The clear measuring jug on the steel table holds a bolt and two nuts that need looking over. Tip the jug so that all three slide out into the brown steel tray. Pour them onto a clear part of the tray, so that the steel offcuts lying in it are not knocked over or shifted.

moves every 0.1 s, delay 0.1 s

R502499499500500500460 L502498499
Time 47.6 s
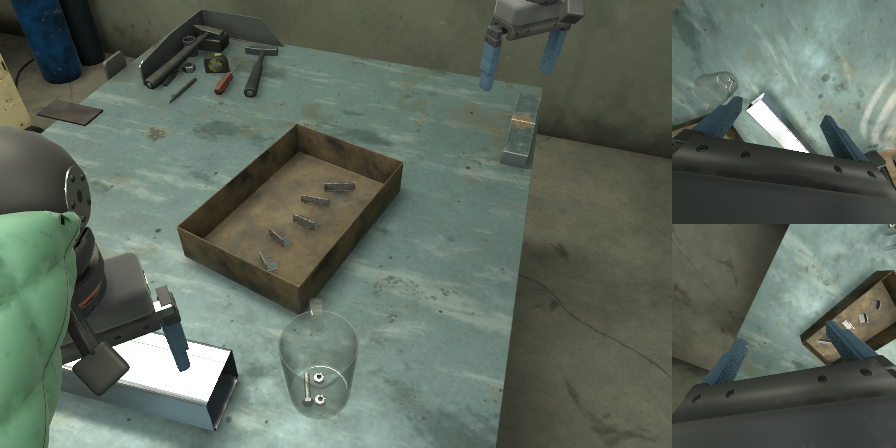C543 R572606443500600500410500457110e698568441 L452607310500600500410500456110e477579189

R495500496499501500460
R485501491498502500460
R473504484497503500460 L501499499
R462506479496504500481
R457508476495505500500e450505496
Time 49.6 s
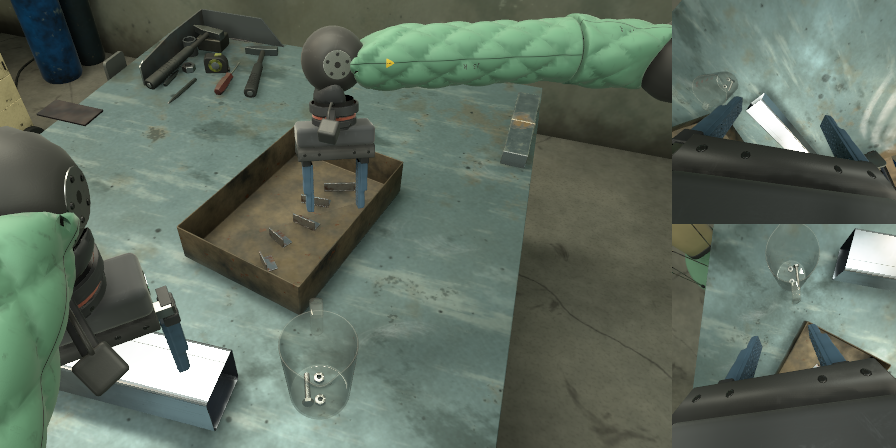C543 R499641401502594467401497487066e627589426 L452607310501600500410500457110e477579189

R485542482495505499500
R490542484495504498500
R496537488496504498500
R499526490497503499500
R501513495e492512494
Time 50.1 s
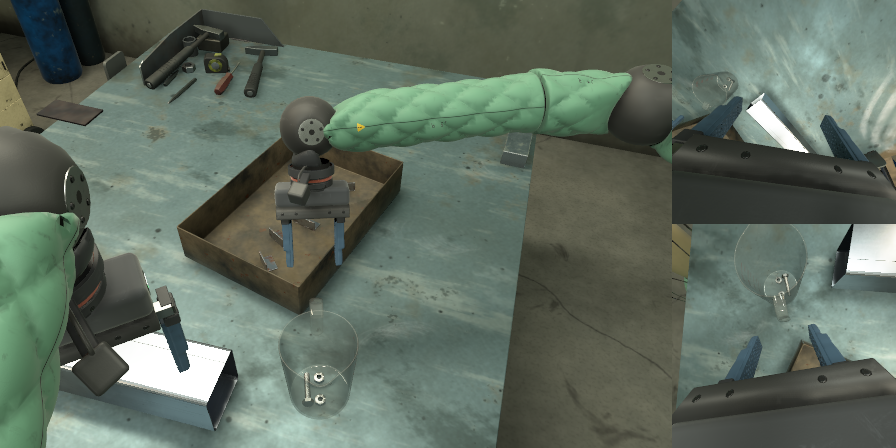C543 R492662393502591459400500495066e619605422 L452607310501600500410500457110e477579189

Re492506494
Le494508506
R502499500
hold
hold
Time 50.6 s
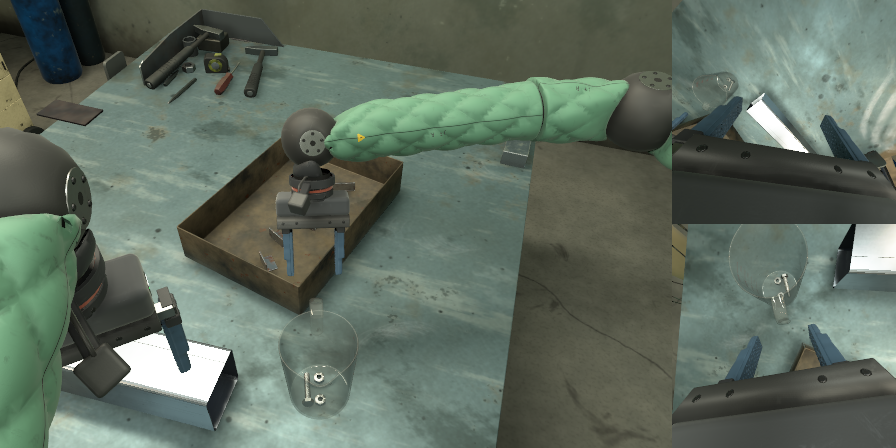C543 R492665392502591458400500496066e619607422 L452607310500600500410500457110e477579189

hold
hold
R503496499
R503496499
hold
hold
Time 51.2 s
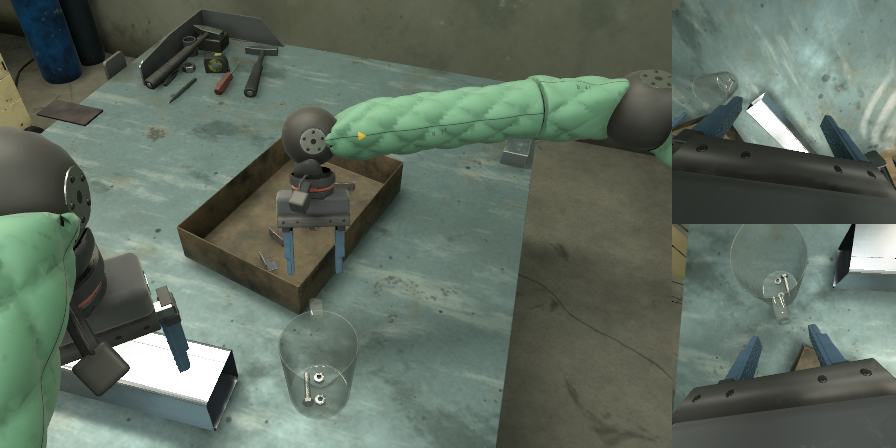C543 R493664392502591458400500496066e619607423 L452607310501600500410500457110e477579189

R502509495
R503519491e491512494
R504528488e492518494
R504532487e493520494
R504534486
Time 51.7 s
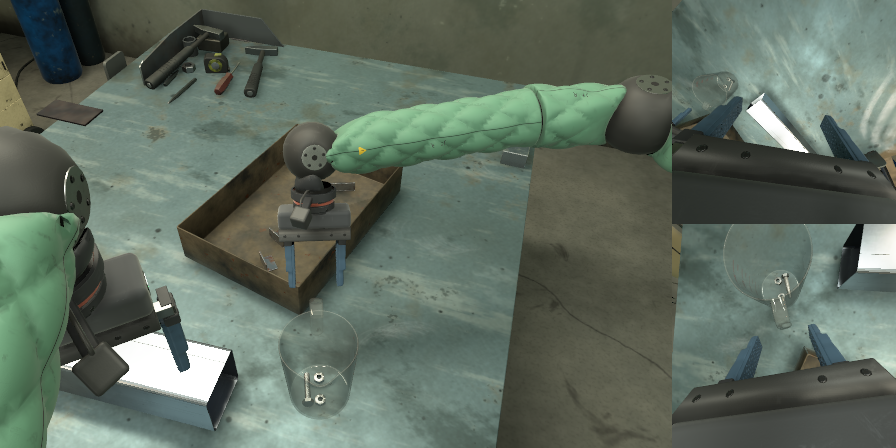C543 R493670390502591458400500496066e619610423 L452607310501600500410500457110e477579189

R503530486
R503523488
R502513493
R502505497
hold
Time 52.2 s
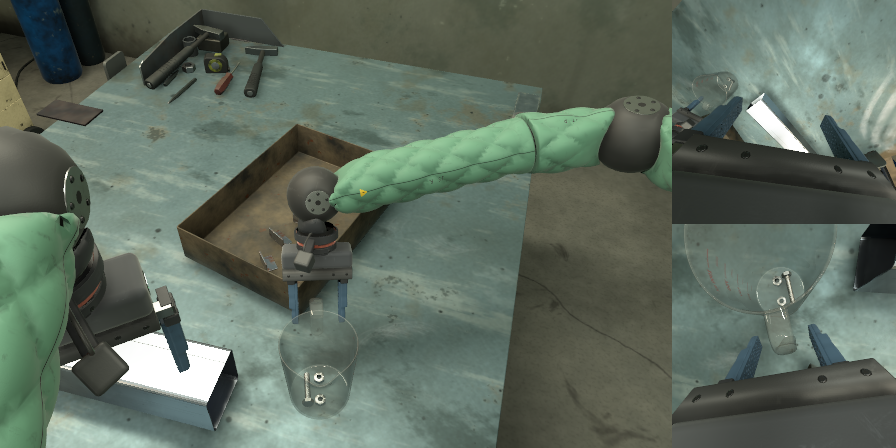C543 R494686383502591458400500496066e618618422 L452607310501600500410500457110e477579189

hold
hold
R501498500500500500460
R501498500500500500460
R501498500500500500460
hold
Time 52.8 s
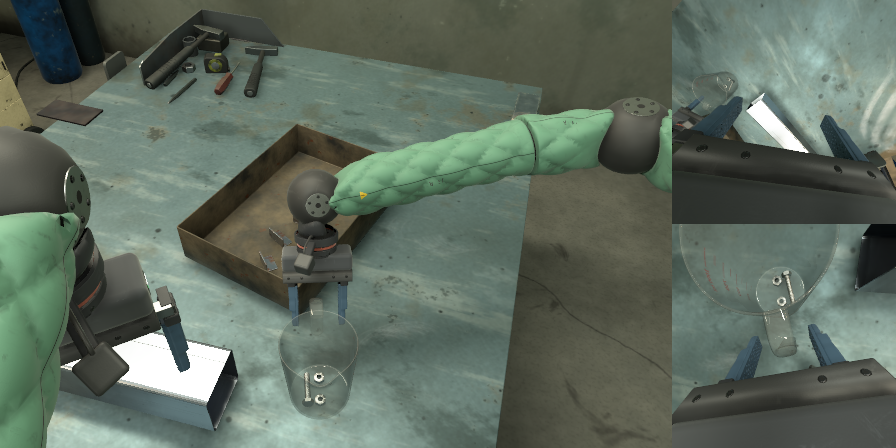C543 R494686383502591458400500496066e618618422 L452607310501600500410500457110e477579189

R502498499500500500460
R502498499500500500474
hold
hold
R501494500
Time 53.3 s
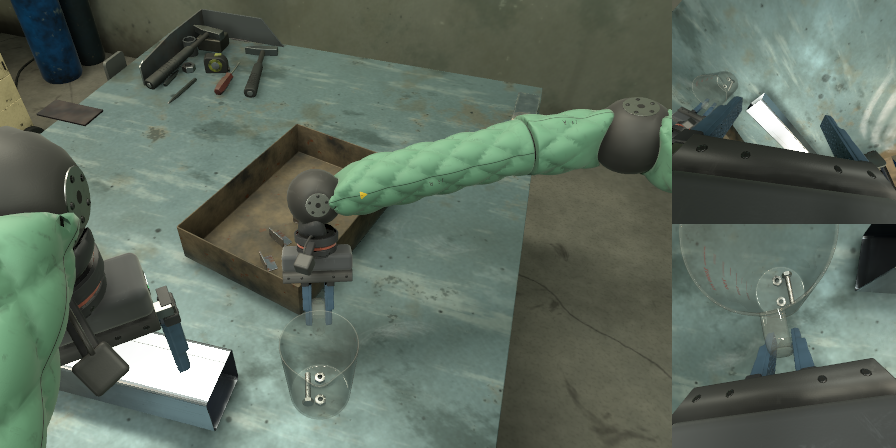C543 R494686383502591458400500496022e618618422 L452607310501600500410500457110e477579189

R501485500
R500472503
R498458509500499501500
R495451518502497501500
R492453527505496501500
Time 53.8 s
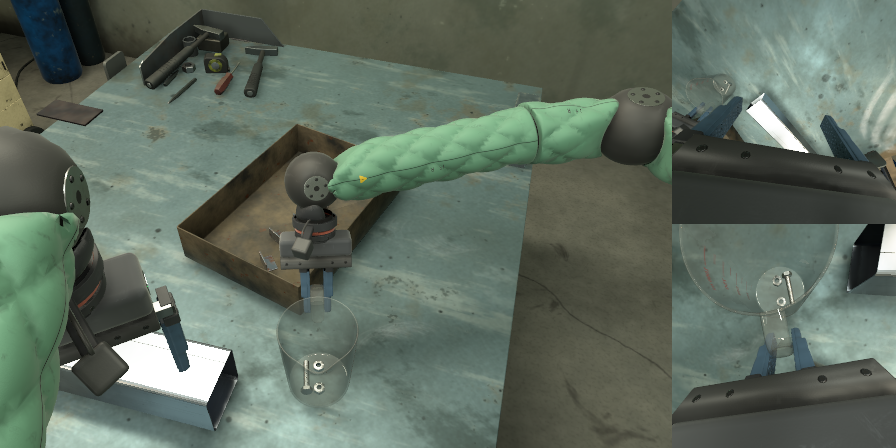C543 R493676385502591459400500495022e618613422 L452607310501600500410500457110e477579189

R489455535508495501500
R487460540510494501500e477472480
R486465542511494502500e475474478
R486468545512493502500
R485471548514493503500
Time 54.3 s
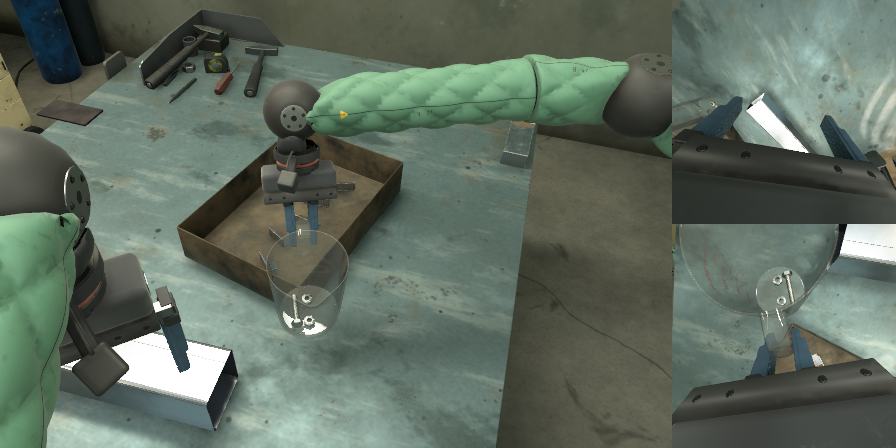C543 R487656404504596473401500485022e613596417 L452607310501600500410500457110e477580189

R485475550516492504500
R485480550516492505500
R486486549517492505500
R486493547517493506500
R487498545518493506500
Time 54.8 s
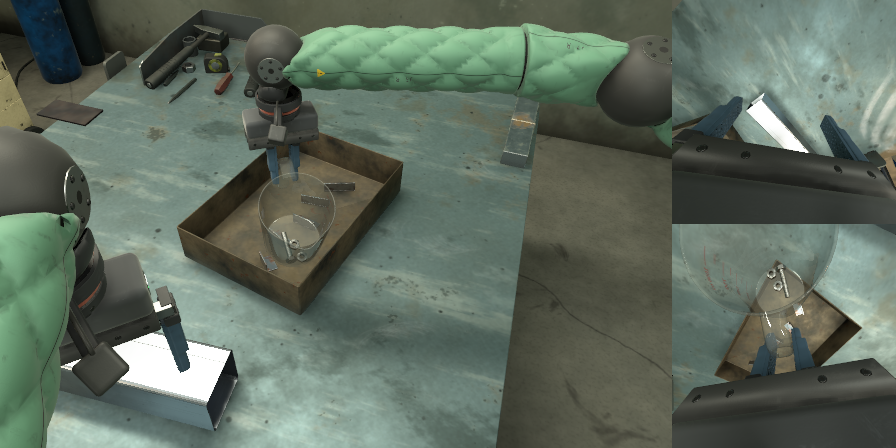C543 R479645430500600500404500472022e606587409 L452607310501600500410500457110e477580189

R490504541517493506500
R491506536517493507500
R494507531515494507500
R496506521512495505500
R499503512507497504500
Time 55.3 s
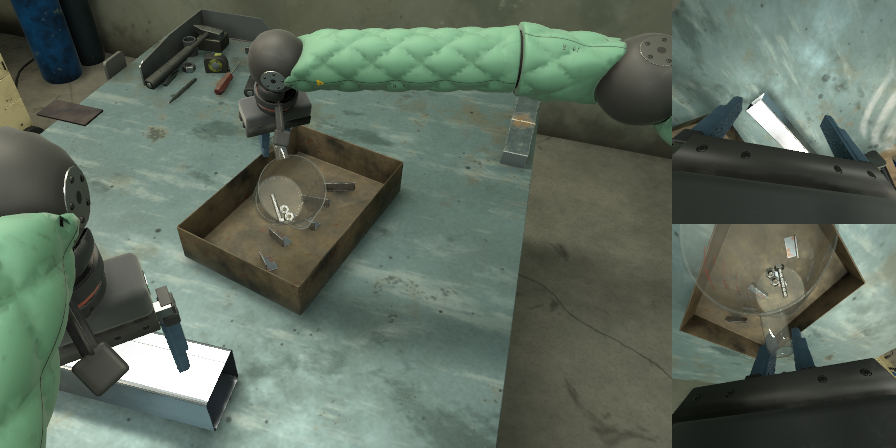C543 R472647451487594530408500460022e605586409 L452607310501600500410500457110e477580189

hold
R502498501
hold
hold
R502498499
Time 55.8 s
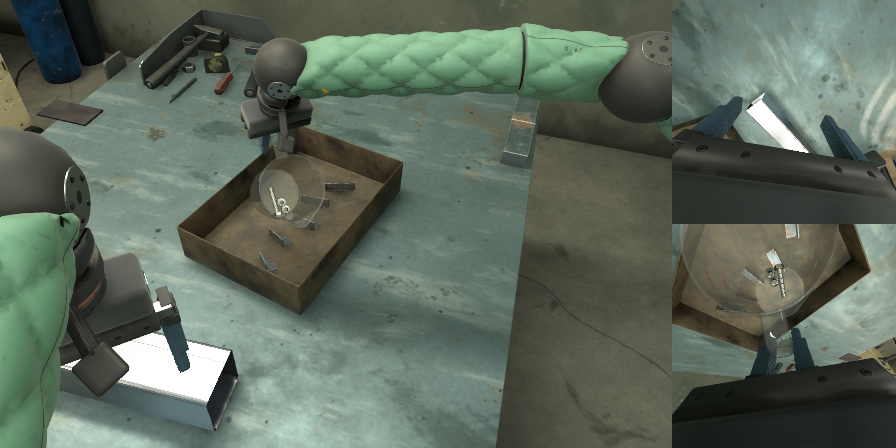C543 R471648454483592535409499458022e607586410 L452607310501600500410500457110e477580189

R502499500501500500500
R501501505504499502500
R500503510508498504500
R500507514512496506500
R500510513515496508500
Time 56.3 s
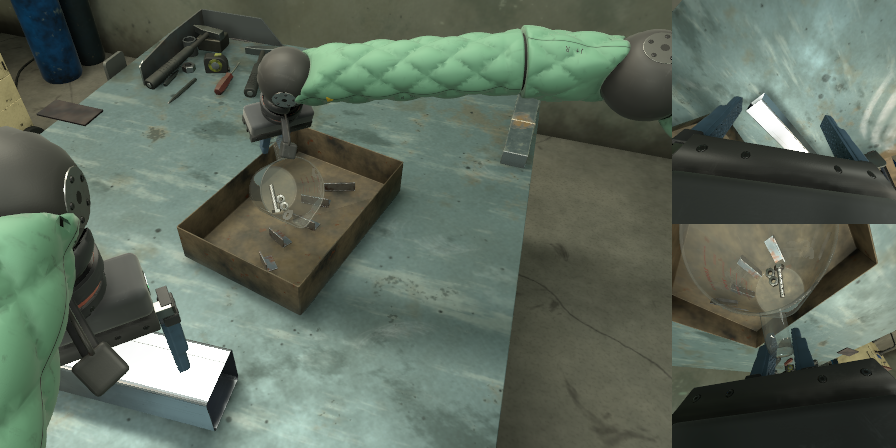C543 R471650457479588543410500456022e608586411 L452607310501600500410500457110e477580189

R502511510516497509500
R504510504517498509500
R507510494517498509500
R510510486517499509500
R512507482516500509500e500504501
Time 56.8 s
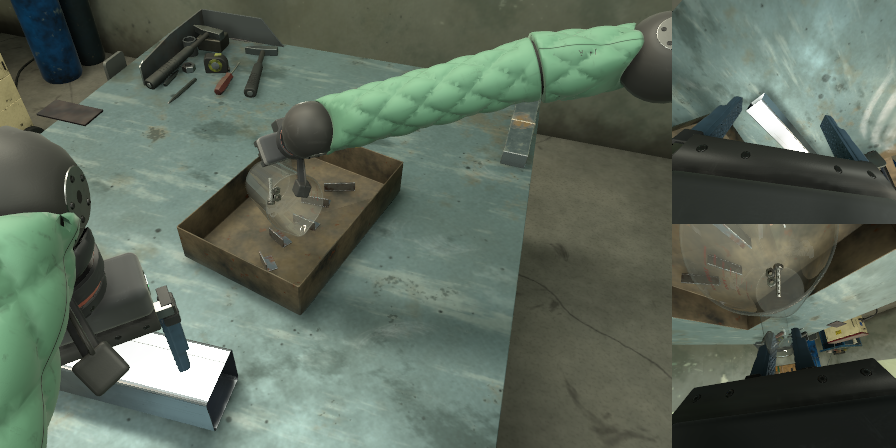C543 R472657459464566565412500452022e613582415 L452607310501600500410500457110e477580189

R513505479516500509500e499511503
R513502479515500509500
R513499480515500508500
R512496481513500507500
R510494483511500506500
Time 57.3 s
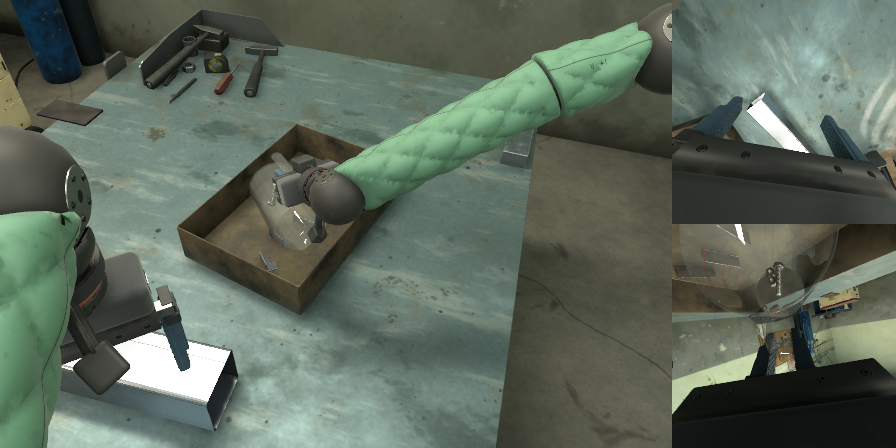C543 R478659449456539581412500452022e616579416 L452607310501600500410500457110e477579189

R509494485510500506500
R508495487509500505500
R508496489508501505500
R509496489508501505500
R509496488509500505500
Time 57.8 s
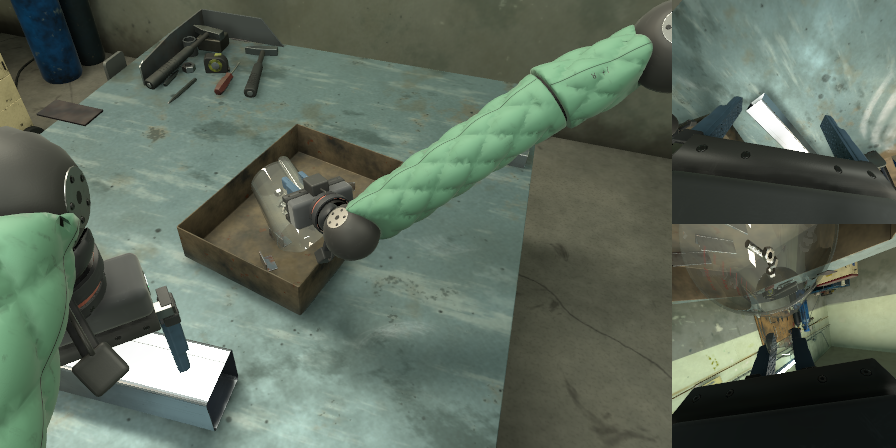C543 R481658443453523585412500452022e614578414 L452607310501600500410500457110e477579189

R508495488509500505500
R508494487509500505500
R508493487508500505500
R508493488507500504500
R507493490506500504500
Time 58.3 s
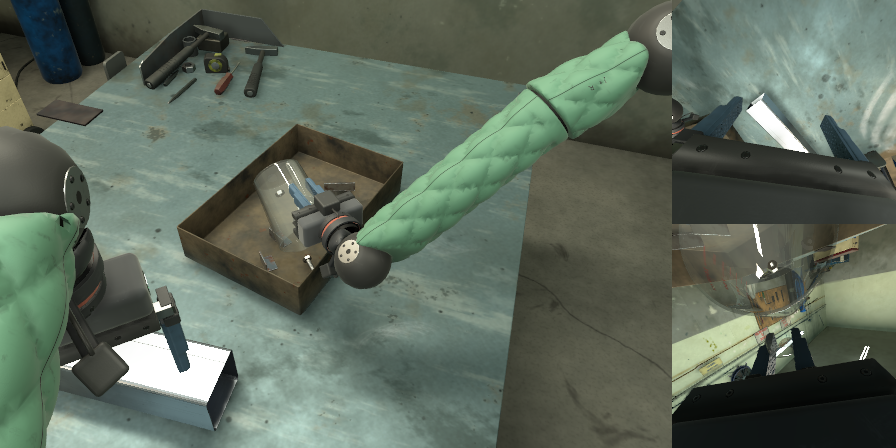C543 R485656436452504587412500452022e612577412 L452607310501600500410500457110e477579189

R505494494504500503500
hold
hold
R501498500501500500500
hold
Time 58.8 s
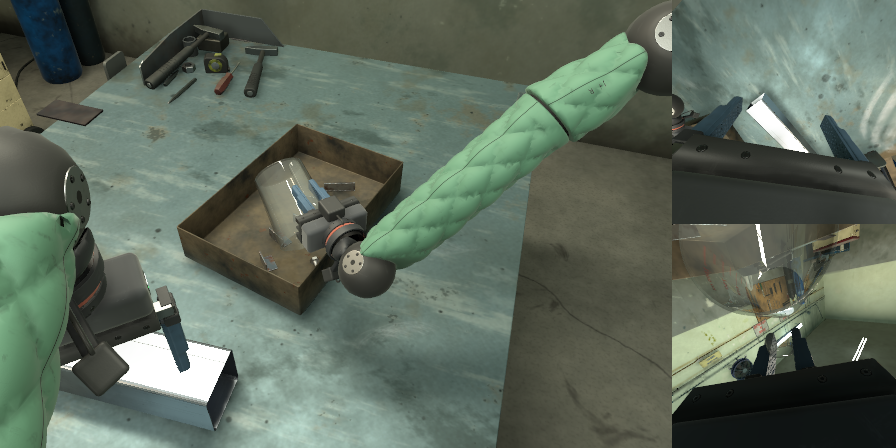C543 R486654434452499588412499452022e611577411 L452607310501600500410500457110e477579189

hold
R498492505496500498500
R495487512492500496500
R491481519488500493500
R489481523485500491500
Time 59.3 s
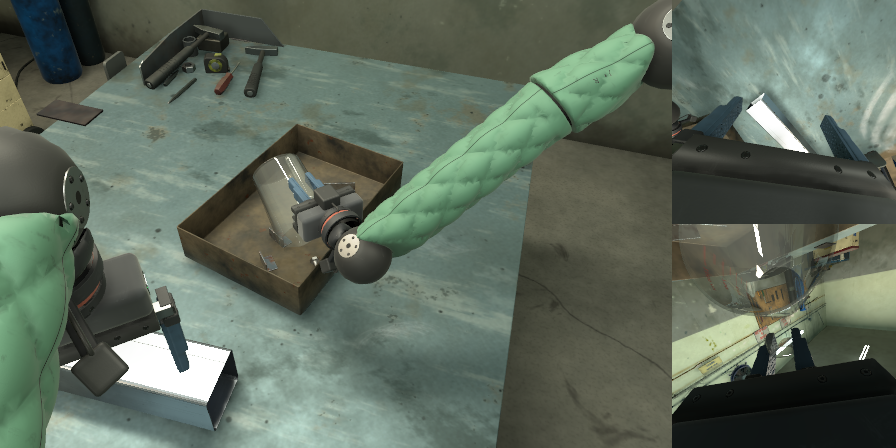C543 R485652436452505588412500452022e612575412 L452607310501600500410500457110e477579189

R488484523484500491500
R488489523483500491500
R489497520483500491500
R492504515484500491500
R495508508484501492500
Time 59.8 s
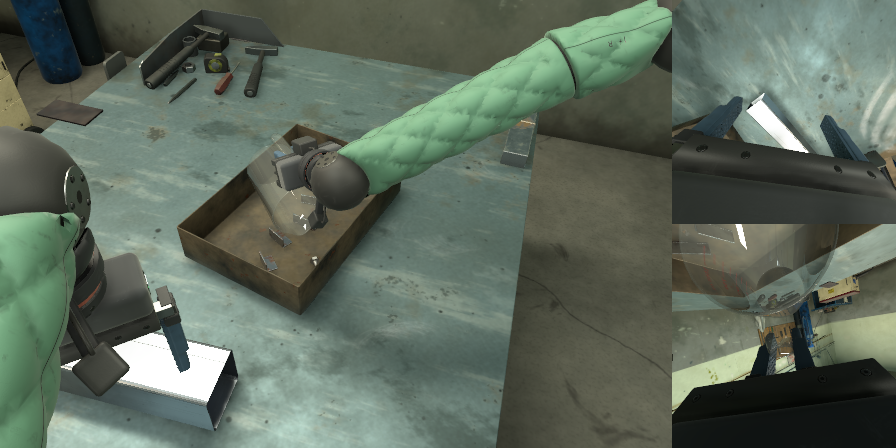C543 R478647448456538581412500452022e618571415 L452607310501600500410500457110e477579189

R497508503484501492500
R499503498484502491500
R500495494484502491500
R501489490483503492500
R502488487483504492500
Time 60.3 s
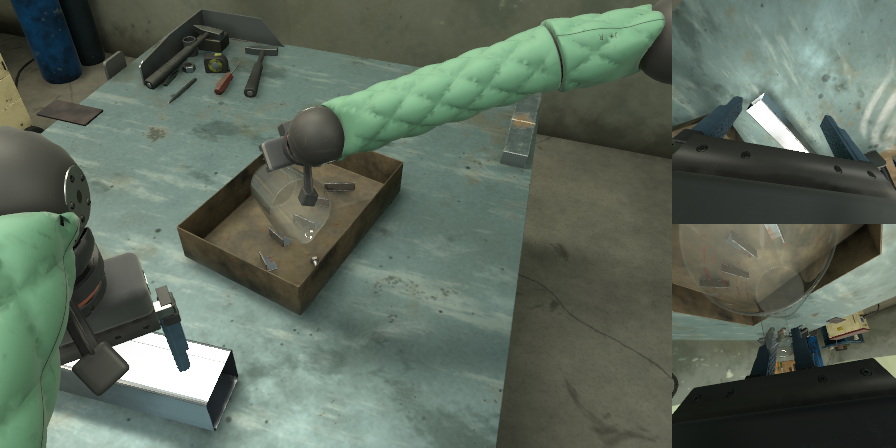C543 R476650449468570564411500455022e617575415 L452607310501600500410500457110e477579189

R503487484483504492500
R503487481484504492500
R505487480484505493500
R506488477483505493500
R508489475483505494500
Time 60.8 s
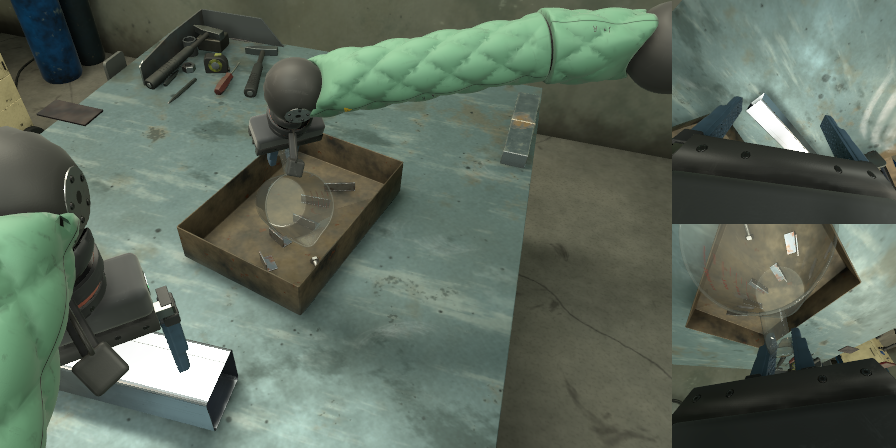C543 R477644440483590541407500462022e613578413 L452607310501600500410500457110e477579189

R509492473483506494500
R510495471483506494500
R511499468483506494500
R512504466483506495500
R513509464482507495500
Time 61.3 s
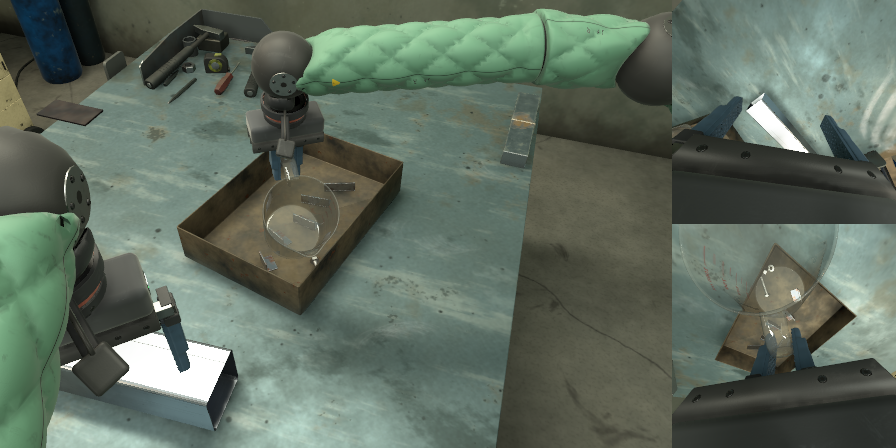C543 R481642425496599512404500472022e611581413 L452607310501600500410500457110e477579189

R514515462482507495500
R515519460482507496500
R516526457482507496500
R517530456483507497500
R516534457484507497500
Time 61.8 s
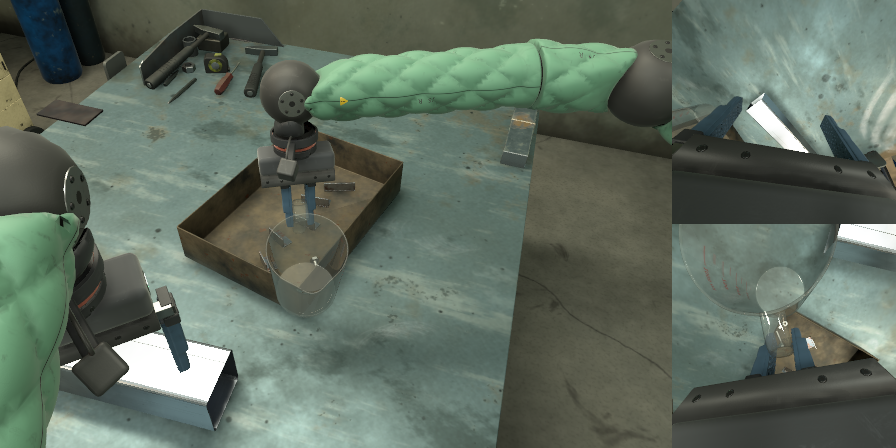C543 R487653404503598480401500484022e613593417 L452607310501600500410500457110e477579189

R515537460486506498500
R513542463488506499500
R512544467490505499500e501539501
R509543476494503499500 Le495505506
R506539487497502500500
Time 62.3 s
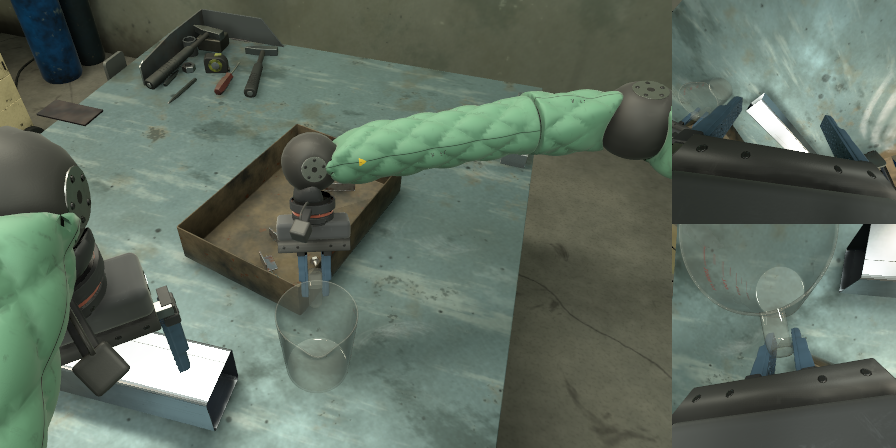C543 R493674385502591459400500494022e618611422 L452607310501600500410500457110e477580189

R503530494
R503521498
R502508499
hold
hold
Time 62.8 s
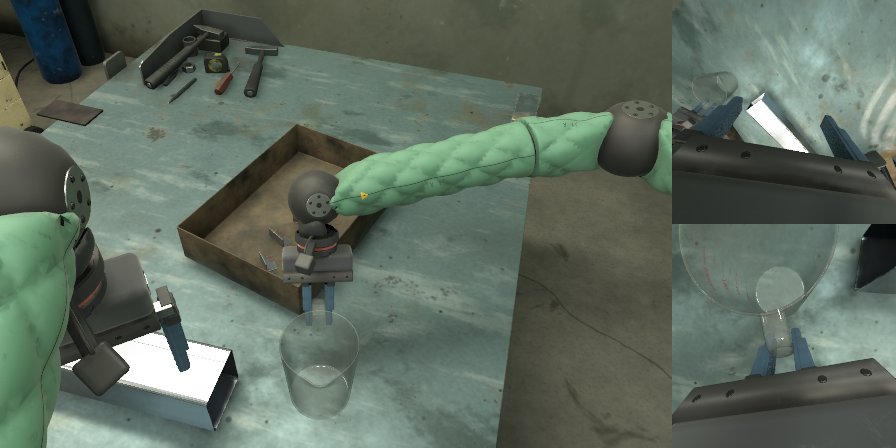C543 R494686383502591458400500495022e619619422 L452607310501600500410500457110e477579189

hold
R501499500500500500540
R501499500500500500540
R501499500500500500540
R501498499500500500528
R502498499
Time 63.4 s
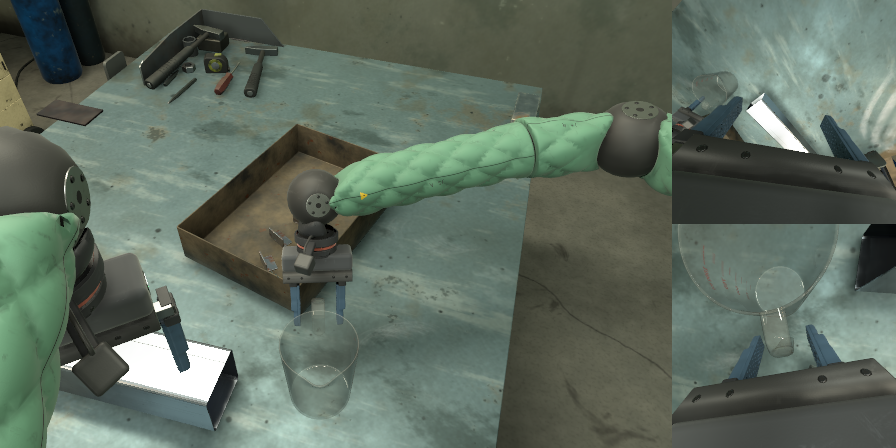C543 R494687383502591458400500495062e619620422 L452607310501600500410500457110e477579189

hold
R501493502
R501485506
R501473511
R501461515
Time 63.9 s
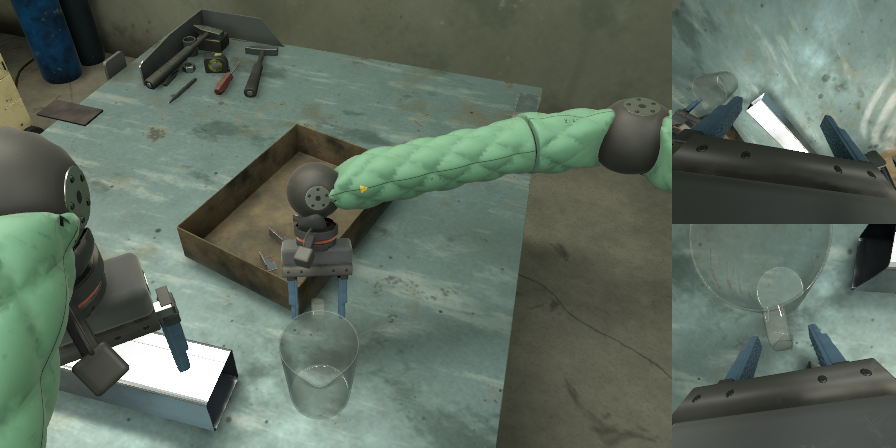C543 R494683385502591458400500495066e619618422 L452607310501600500410500457110e477579189

R500450516
R500447516
R501452513
R501462510
R501476506
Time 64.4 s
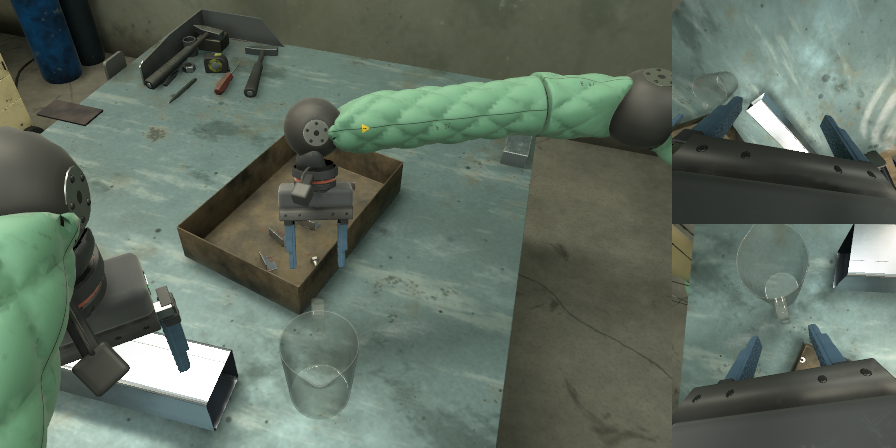C543 R494659393502591458400500495066e620607423 L452607310501600500410500457110e477579189

R501488502
hold
hold
hold
hold
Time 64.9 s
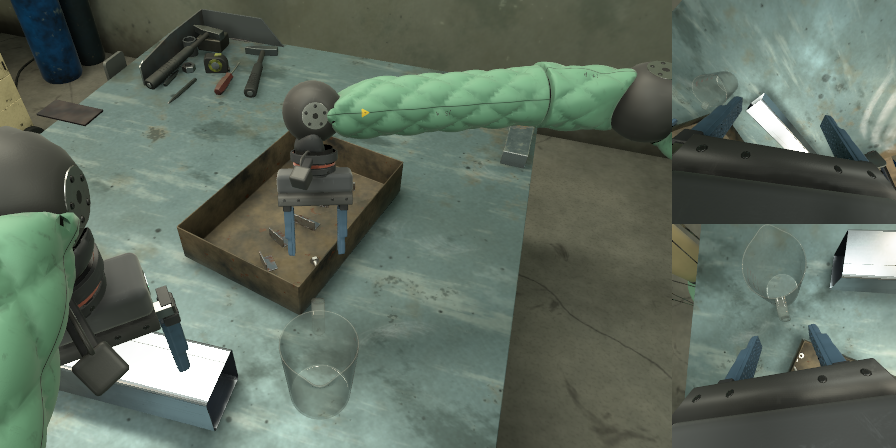C543 R493655394502591458400500495066e620604423 L452607310501600500410500457110e477579189

hold
hold
hold
hold
hold
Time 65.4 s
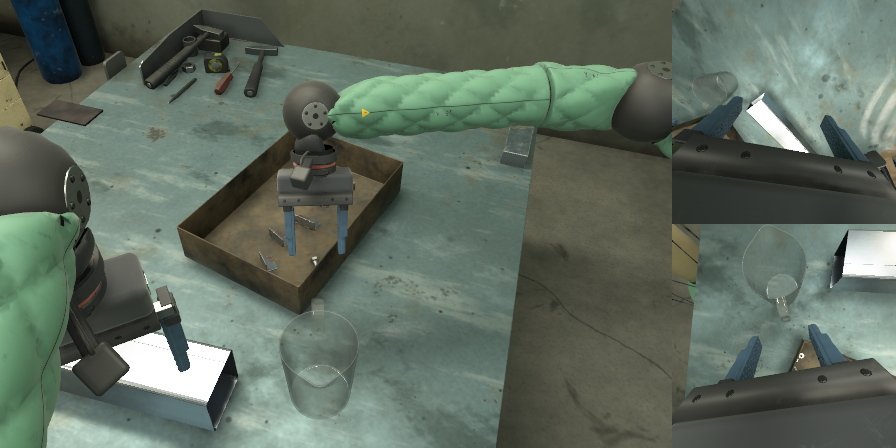C543 R494655394502591458400500495066e620604423 L452607310501600500410500457110e477579189

done
